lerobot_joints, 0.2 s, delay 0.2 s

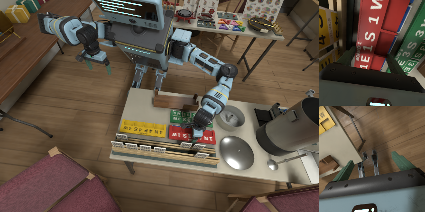R joints 150 39 -88 117 -64 97 -99, 409 -140 242, 0 0 -100, 0 -100 0, 110. L joints 128 70 -102 91 91 -82 -58, 517 477 31, 0 0 -100, -98 -20 0, 88. Torso joints 296. Base. Camera 923 343 833, -55 -12 -83, -30 95 6
{"right_j1.pos": 149.8, "right_j2.pos": 38.5, "right_j3.pos": -87.8, "right_j4.pos": 117.3, "right_j5.pos": -63.7, "right_j6.pos": 96.6, "right_j7.pos": -99.3, "right_grip.pos": 100, "left_j1.pos": 127.7, "left_j2.pos": 70.3, "left_j3.pos": -101.6, "left_j4.pos": 91.1, "left_j5.pos": 91.0, "left_j6.pos": -82.1, "left_j7.pos": -57.8, "left_grip.pos": 80, "t1.pos": 295.5, "forward.pos": 0.0, "left.pos": 0.0, "turn_left.pos": 0.0}

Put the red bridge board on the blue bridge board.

{"right_j1.pos": 149.8, "right_j2.pos": 38.5, "right_j3.pos": -87.8, "right_j4.pos": 117.3, "right_j5.pos": -63.7, "right_j6.pos": 96.6, "right_j7.pos": -99.3, "right_grip.pos": 100, "left_j1.pos": 126.9, "left_j2.pos": 70.2, "left_j3.pos": -101.6, "left_j4.pos": 90.9, "left_j5.pos": 90.8, "left_j6.pos": -81.2, "left_j7.pos": -57.8, "left_grip.pos": 72, "t1.pos": 295.6, "forward.pos": 0.0, "left.pos": 0.0, "turn_left.pos": 0.0}
